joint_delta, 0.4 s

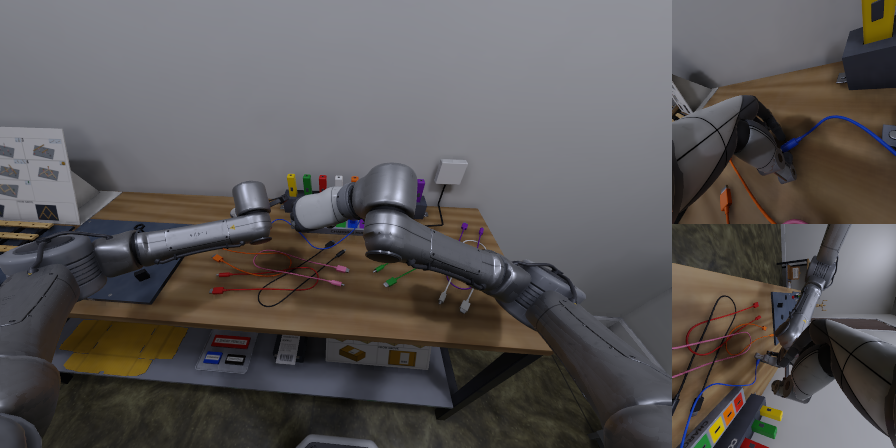R joints 53 27 -49 130 43 -69 -31, 549 97 186, 70 25 -67, -34 94 0, 13, tips 15 30 134, 17 71 135, 6 47 80, -11 43 71. L joints 51 54 -64 106 34 -95 108, 674 307 4, 1 0 -100, -69 -73 0, 11, tips 17 -32 123, 18 -70 123, 7 -47 80, -11 -43 71. Torso joints 649. Base. Head 4 42. Camera 138 7 554, 74 5 -67, 7 -100 0

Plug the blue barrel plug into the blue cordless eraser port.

R500500500500500500500500t500500500i500501500m500500500r500499499 L500499499499501501499490t501492500i500506500m500500500r500499500 B500500500 E500500
